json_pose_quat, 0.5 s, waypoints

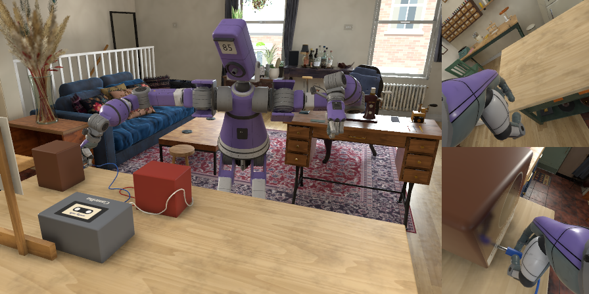R 335 -689 29, 32 17 -93, -26 -93 -26, 1, tips 18 35 106, 19 56 108, 7 45 63, -11 43 56. L 398 352 243, 0 0 -100, -100 0 0, 13, tips 17 -27 107, 17 -67 108, 6 -43 74, -10 -40 66. Base. Camera 1677 82 646, -94 -11 -34, -12 99 0
{"right": {"position": [0.335, -0.689, 0.029], "rotation": [0.110, -0.971, 0.152, -0.146], "gripper": 0.001, "thumb": [0.018, 0.035, 0.106], "index": [0.019, 0.056, 0.108], "middle": [0.007, 0.045, 0.063], "ring": [-0.011, 0.043, 0.056]}, "left": {"position": [0.398, 0.352, 0.243], "rotation": [0.001, 0.706, -0.708, 0.000], "gripper": 0.013, "thumb": [0.017, -0.027, 0.107], "index": [0.017, -0.067, 0.108], "middle": [0.006, -0.043, 0.074], "ring": [-0.010, -0.040, 0.066]}, "base": [0.000, 0.000, 0.000]}

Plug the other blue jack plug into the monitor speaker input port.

{"right": {"position": [0.352, -0.690, 0.030], "rotation": [0.140, -0.966, 0.156, -0.151], "gripper": 0.000, "thumb": [0.021, 0.054, 0.093], "index": [0.024, 0.036, 0.093], "middle": [0.007, 0.044, 0.062]}, "left": {"position": [0.399, 0.352, 0.243], "thumb": [0.017, -0.027, 0.106], "ring": [-0.010, -0.041, 0.065]}}
